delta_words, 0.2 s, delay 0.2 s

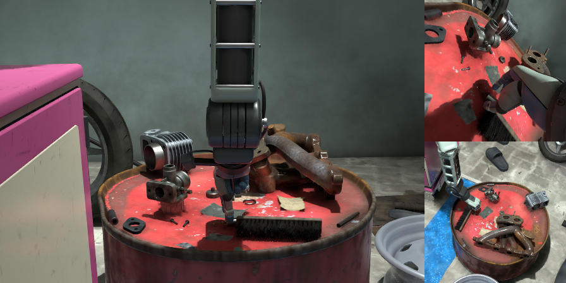R 18 370 921, 7 100 0, -11 0 99, 18, tips 13 18 105, 13 60 106, 5 37 62, -9 34 55, -18 33 50. Camera 678, -1 25 97, 100 3 0

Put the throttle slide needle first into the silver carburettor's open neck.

R right 1 down 15 tipaway 0 close 1t500500500i500500500m500500500r500500500l501500500
